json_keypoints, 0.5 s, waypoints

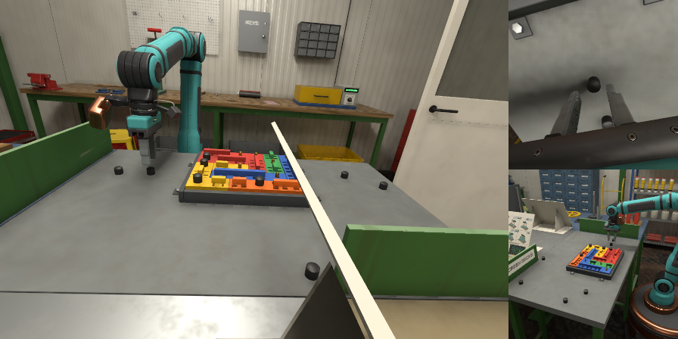R 450 -166 50, 0 0 -100, 93 -37 0, 37. Camera 1130 -166 303, -83 40 -39, 40 91 7
{"arm": {"points": [449.4, -166.2, 170.0, 423.3, -156.1, 50.0, 476.0, -176.9, 50.1]}}

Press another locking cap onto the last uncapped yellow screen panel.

{"arm": {"points": [449.7, -166.2, 140.7, 423.5, -156.2, 20.6, 476.3, -176.9, 20.7]}}
